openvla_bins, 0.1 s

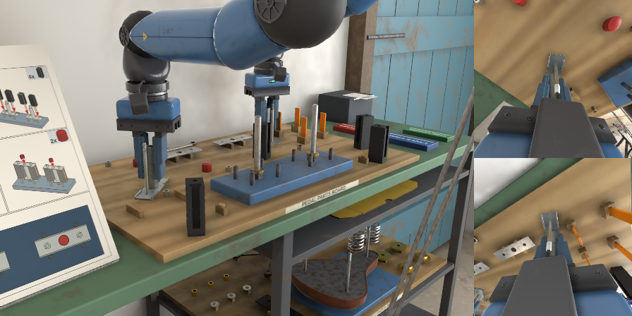R 69 -78 1133, -1 95 30, 91 -12 41, 19. L -145 21 815, 0 95 30, 99 5 -14, 19. Base. Camera 311, 1 -95 -30

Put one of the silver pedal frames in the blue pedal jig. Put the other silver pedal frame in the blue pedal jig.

128 126 127 128 128 128 30 128 126 127 128 128 128 30 128 128 128
